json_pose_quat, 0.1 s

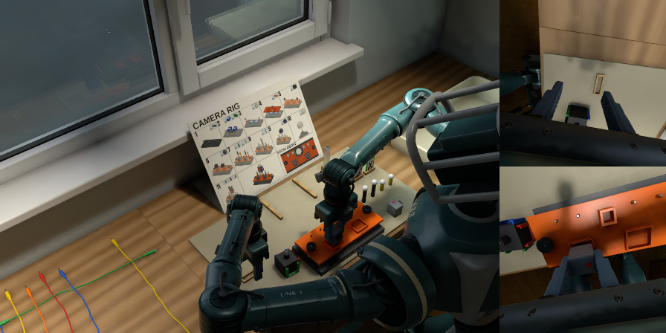R 347 50 105, 0 0 -100, 1 -100 0, 35. L 393 299 116, 0 0 -100, 100 -9 0, 60. Base. Camera -318 773 1188, 62 -43 -65, -61 -79 -5
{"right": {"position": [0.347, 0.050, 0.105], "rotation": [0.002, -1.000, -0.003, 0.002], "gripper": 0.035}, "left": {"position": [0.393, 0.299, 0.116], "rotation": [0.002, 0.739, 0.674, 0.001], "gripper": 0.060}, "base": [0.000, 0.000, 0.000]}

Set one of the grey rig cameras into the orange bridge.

{"right": {"position": [0.348, 0.050, 0.100], "rotation": [0.000, -1.000, -0.003, -0.002], "gripper": 0.025}, "left": {"position": [0.393, 0.299, 0.115]}}
